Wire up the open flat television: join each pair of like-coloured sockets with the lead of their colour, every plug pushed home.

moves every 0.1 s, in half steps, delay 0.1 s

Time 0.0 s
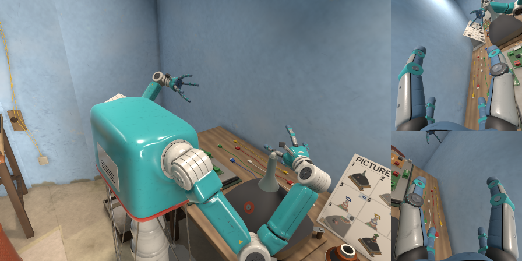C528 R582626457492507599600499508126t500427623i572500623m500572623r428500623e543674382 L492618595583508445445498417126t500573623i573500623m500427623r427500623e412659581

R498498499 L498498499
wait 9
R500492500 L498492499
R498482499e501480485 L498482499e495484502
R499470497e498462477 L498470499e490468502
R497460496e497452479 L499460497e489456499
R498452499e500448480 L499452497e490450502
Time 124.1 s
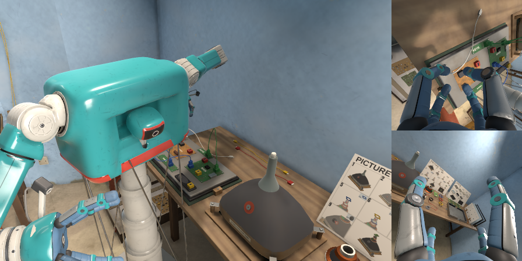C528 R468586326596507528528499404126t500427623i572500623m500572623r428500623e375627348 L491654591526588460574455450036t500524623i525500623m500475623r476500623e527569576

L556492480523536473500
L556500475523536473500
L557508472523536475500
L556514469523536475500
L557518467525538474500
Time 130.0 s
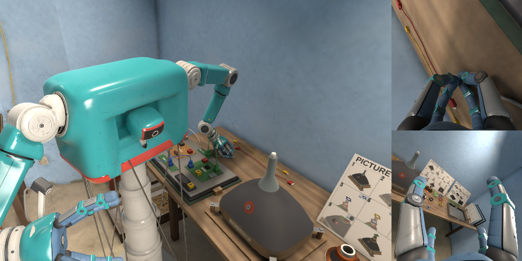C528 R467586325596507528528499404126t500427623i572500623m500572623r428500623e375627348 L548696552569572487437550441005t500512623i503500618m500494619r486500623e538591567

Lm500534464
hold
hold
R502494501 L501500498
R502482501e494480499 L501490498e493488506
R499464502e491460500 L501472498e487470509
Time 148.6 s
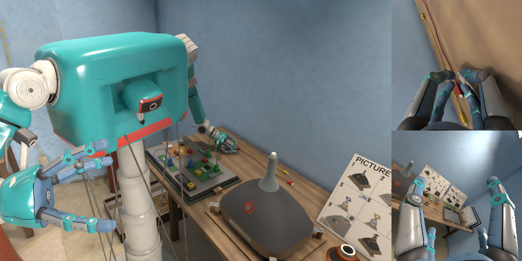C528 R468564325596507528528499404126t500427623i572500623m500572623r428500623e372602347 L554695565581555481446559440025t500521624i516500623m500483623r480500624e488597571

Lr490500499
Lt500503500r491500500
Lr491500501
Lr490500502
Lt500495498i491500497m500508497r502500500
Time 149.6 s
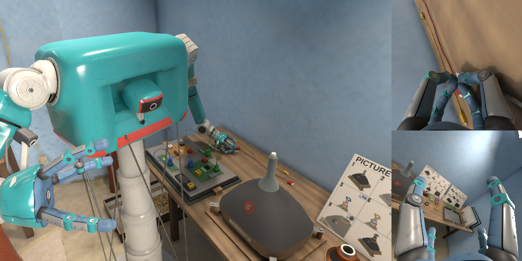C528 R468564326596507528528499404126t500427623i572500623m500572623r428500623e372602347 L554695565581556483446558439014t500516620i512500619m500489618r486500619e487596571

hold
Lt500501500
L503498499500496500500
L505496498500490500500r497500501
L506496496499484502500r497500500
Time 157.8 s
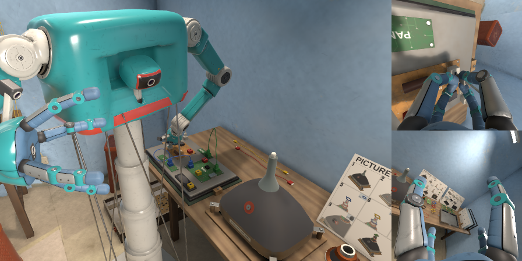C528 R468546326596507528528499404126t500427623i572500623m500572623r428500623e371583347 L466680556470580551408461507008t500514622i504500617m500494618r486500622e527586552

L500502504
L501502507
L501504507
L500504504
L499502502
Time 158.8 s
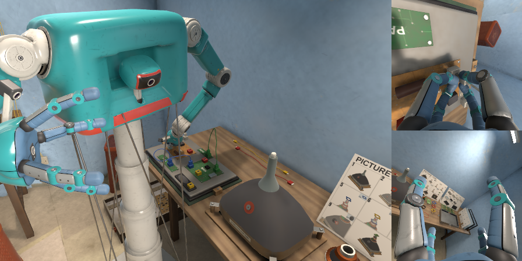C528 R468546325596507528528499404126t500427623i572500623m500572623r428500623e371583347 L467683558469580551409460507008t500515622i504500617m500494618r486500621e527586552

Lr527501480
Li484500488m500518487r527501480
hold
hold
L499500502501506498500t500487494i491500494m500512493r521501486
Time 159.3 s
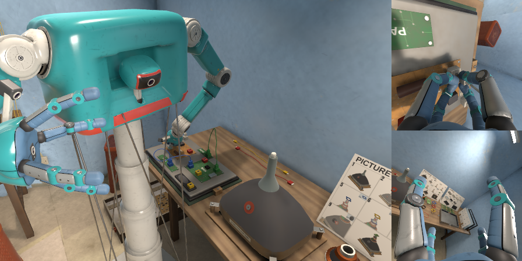C528 R468546326596507528528499404126t500427623i572500623m500572623r428500623e371583347 L467682557469580551408460507007t500514622i504500617m500494618r486500621e527586552

L497500501501508498500r521501486
L499500502501506498500t500485492i488500492m500514491r523501484
L502500501t500481489i484500487m500518486r528501479
L503500499t500478486i480500483m500522482r531501475
L499500497t500475483i477500479m500525478r534501470
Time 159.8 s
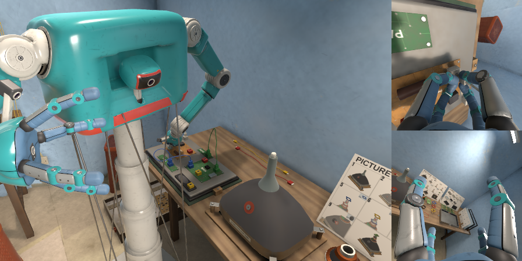C528 R468546326596507528528499404126t500427623i572500623m500572623r428500623e371583347 L467683557472580553408461511007t500514622i504500617m500494618r486500621e526587551

L496502498t500473480i474500475m500528474r537501465
L496502500t500471477i472500470m500530469r539501459
Lt500472479i472500471r540501459
L499502502499500502500m500530470r540501459
L499502502499502502500t500473479r540501459
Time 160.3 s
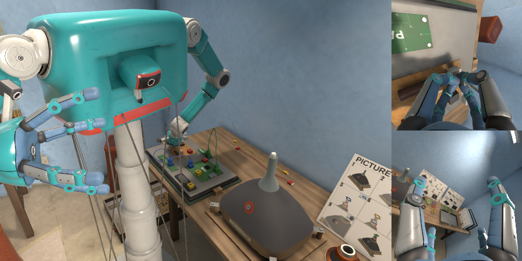C528 R468546326596507528528499404126t500427623i572500623m500572623r428500623e371583347 L466683557472580553408461511005t500513621i503500616m500494617r485500621e526587550

L500504500
hold
hold
L499506502497504501500
L499510502497506501500
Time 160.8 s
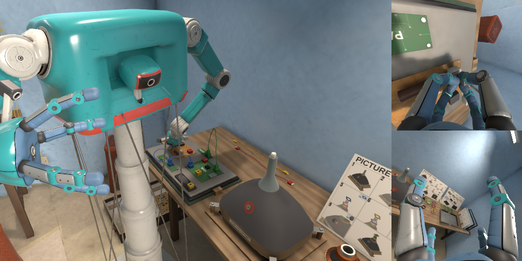C528 R468546325596507528528499404126t500427623i572500623m500572623r428500623e371583347 L466683557472580554409460512005t500513621i503500616m500494617r485500621e526588550

L499514502496504503500
L499514502496504503500
L498514504496506503500
L498516504
L498516504496502500500t500471476r540500462
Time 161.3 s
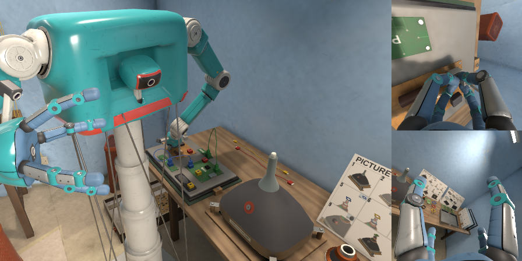C528 R468546325596507528528499404126t500427623i572500623m500572623r428500623e371583347 L466684557473579554411458517005t500512621i503500616m500494617r485500621e526589549

L498518504
hold
hold
L501510503
L501504503
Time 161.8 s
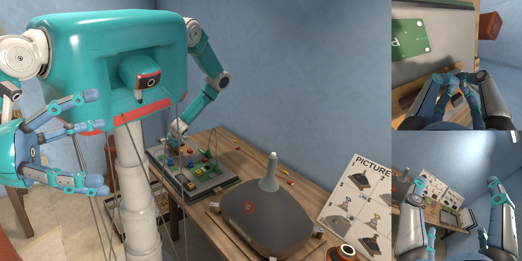C528 R468546325596507528528499404126t500427623i572500623m500572623r428500623e371583347 L466685557473579554411457518005t500512620i503500616m500494617r485500621e526589549

hold
hold
hold
hold
L499498502500500500500
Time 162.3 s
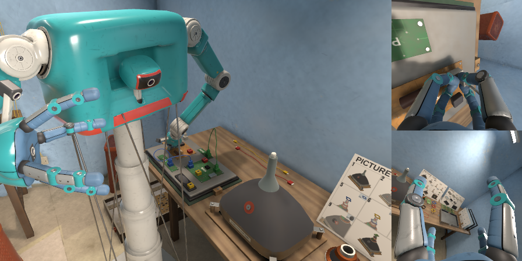C528 R468546325596507528528499404126t500427623i572500623m500572623r428500623e371583347 L466685557473580553411458518005t500512620i503500616m500494617r485500622e526589549

hold
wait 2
Lt500482488i481500484m500521484r529500480
Lt500497499i496500498m500504498r506500498
Lt500501500i501500500m500499500r499500500
Lt500503500i503500500m500497500r498500500
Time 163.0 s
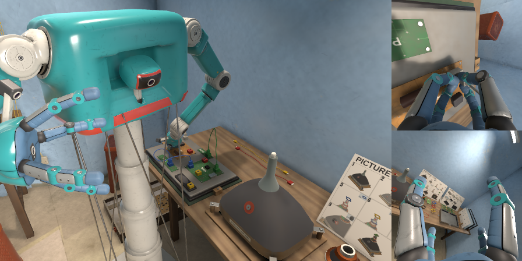C528 R468546325596507528528499404126t500427623i572500623m500572623r428500623e371583347 L466684557473580553411458518008t500513621i504500618m500492619r483500622e526589549

Lt500503499i504500499m500497499r497500499
L498500504t500506500i510500501m500493501r494500500
Lt500515501i518500504m500485503r487500500
Lt500517502i519500505m500483504r488500501
Lt500510502i519500506m500482505r493500501
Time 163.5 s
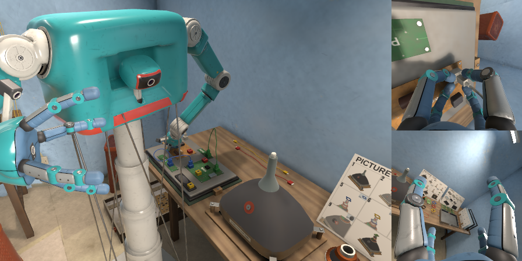C528 R468546325596507528528499404126t500427623i572500623m500572623r428500623e371583347 L466684557473580554411458518034t500527622i515500618m500480620r473500622e526589549

Lt500502502i519500506m500490503r498500501
L501490498i507500502m500496501
L505468494501500503500t500499500
L511454485498500508500
L518452471492502516500i499500500
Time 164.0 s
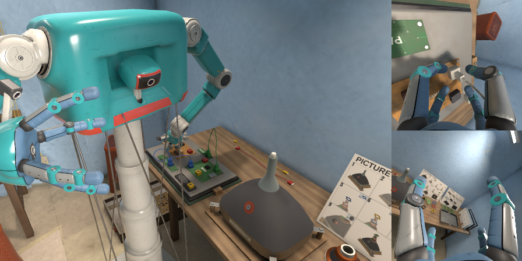C528 R468546326596507528528499404126t500427623i572500623m500572623r428500623e371583347 L467679556471580553412456518046t500530623i530500623m500471623r470500623e529586550

L520448461491502515500i499500500
L520428458501500503500
L515418463509500491500
L511432472505498485500
L508454484502498486500
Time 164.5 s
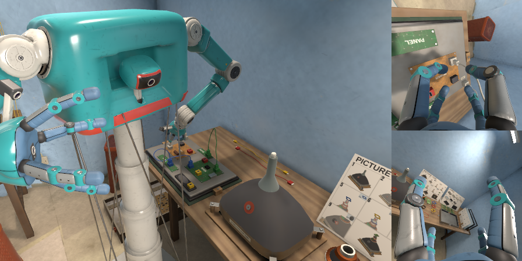C528 R468546325596507528528499404126t500427623i572500623m500572623r428500623e371583347 L472661545471580553412456518046t500530623i530500623m500471623r470500623e538578550

L503478493
hold
hold
hold
hold
L517492483494498499500i501500500m500499500r499500500
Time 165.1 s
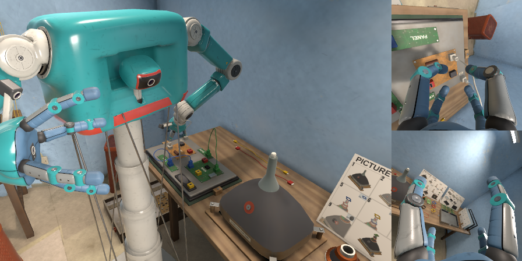C528 R468546326596507528528499404126t500427623i572500623m500572623r428500623e371583347 L473659544473580553411458518046t500530623i530500623m500471623r470500623e538577550

L538484462488496501500
L558476441482494500500
L572472426478492501500
L579472420476490500500
L583472422473490496500
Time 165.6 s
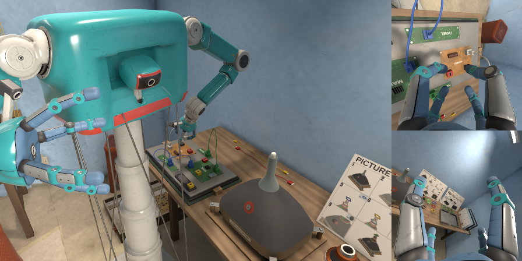C528 R468546326596507528528499404126t500427623i572500623m500572623r428500623e371583347 L489653527470588536410462519047t500530623i530500623m500470623r470500623e548565549

L584472424471492495500
L588472426469492495500
L590476430468492492500
L594480436469492490500
L599492449469492490500
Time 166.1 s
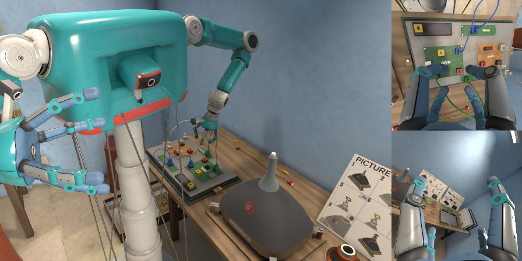C528 R468546326596507528528499404126t500427623i572500623m500572623r428500623e371583347 L514647507475596508406474521047t500530623i531500623m500470623r470500623e555548550

L606502461468492487500
L611512475468492483500
L611520486469494481500
L611526494470494479500
L614530498470492479500
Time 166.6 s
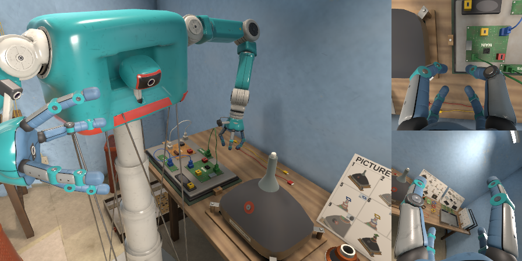C528 R468546326596507528528499404126t500427623i572500623m500572623r428500623e371583347 L545651500491597478402495520047t500530623i531500623m500470623r470500623e554540553

L613532504469492477500
L612532506470492475500
L611530508471490473500
L611528508470490470500
L609530511469488468500
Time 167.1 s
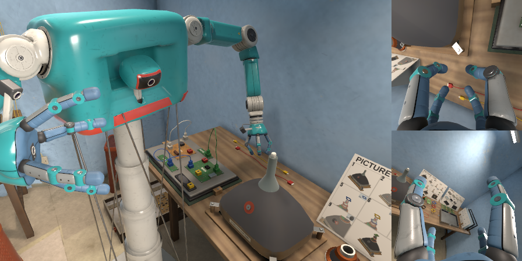C528 R468546326596507528528499404126t500427623i572500623m500572623r428500623e371583347 L577660500516586452403523509047t500530623i531500623m500470623r470500623e552549553

L609530513469486463500
L598524513470482460500
L585518511473480459500
L563514512480482467500
L540510510488484474500
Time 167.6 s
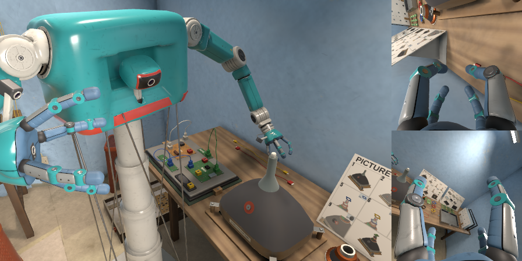C528 R468546326596507528528499404126t500427623i572500623m500572623r428500623e371583347 L603666503549561438417554487047t500530623i531500623m500470623r470500623e541572552

L520504505
hold
hold
hold
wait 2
R499506502e500510500 L500508500e495514502
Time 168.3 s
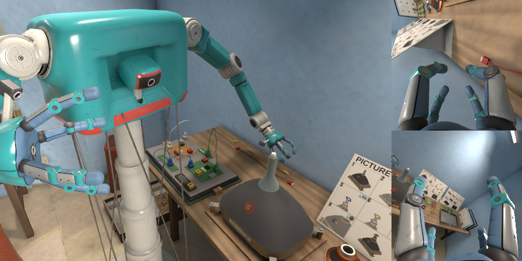C528 R468546326596507528528499404126t500427623i572500623m500572623r428500623e371583347 L605667504555556438421558482047t500530623i531500623m500470623r470500623e539576551

R499522502e500524500 L499522502e497528501
R500538500e499538502 L497538501e502538496
R500548500e498544504 L500546500e505544489
R500548500e498546504 L500548500e505546489
R498540499e499542502 L500540500e504542495
